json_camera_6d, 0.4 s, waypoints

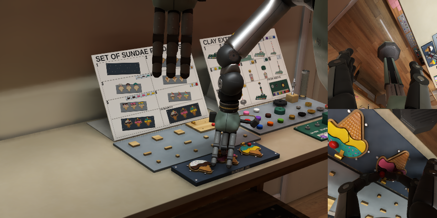R 193 139 1723, -3 93 36, -23 35 -91, 10, tips 0 -15 128, 23 99 132, 0 13 131, -23 100 132. L 15 -93 965, -3 93 36, 4 -35 93, 126, tips 0 76 145, 23 -74 147, 0 -74 147, -23 -74 147. Base. Camera 765, 4 -93 -36
{"right": {"position": [0.193, 0.139, 1.723], "rotation": [0.974, 0.112, -0.199, -0.226, 0.347, -0.910], "gripper": 0.010, "thumb": [0.000, -0.015, 0.128], "index": [0.023, 0.099, 0.132], "middle": [0.000, 0.013, 0.131], "ring": [-0.023, 0.100, 0.132]}, "left": {"position": [0.015, -0.093, 0.965], "rotation": [-0.999, -0.045, 0.026, 0.040, -0.355, 0.934], "gripper": 0.126, "thumb": [0.000, 0.076, 0.145], "index": [0.023, -0.074, 0.147], "middle": [0.000, -0.074, 0.147], "ring": [-0.023, -0.074, 0.147]}, "base": [0.000, 0.000, 0.000]}

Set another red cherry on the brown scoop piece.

{"right": {"position": [0.193, 0.137, 1.723], "rotation": [0.974, 0.112, -0.199, -0.226, 0.347, -0.910], "gripper": 0.013, "thumb": [0.000, -0.017, 0.128], "index": [0.023, 0.099, 0.132], "middle": [0.000, 0.015, 0.131], "ring": [-0.023, 0.100, 0.131]}, "left": {"position": [0.015, -0.093, 0.965], "rotation": [-0.999, -0.044, 0.026, 0.040, -0.355, 0.934], "gripper": 0.126, "thumb": [0.000, 0.076, 0.145], "index": [0.023, -0.074, 0.147], "middle": [0.000, -0.074, 0.147], "ring": [-0.023, -0.074, 0.147]}, "base": [0.000, 0.000, 0.000]}
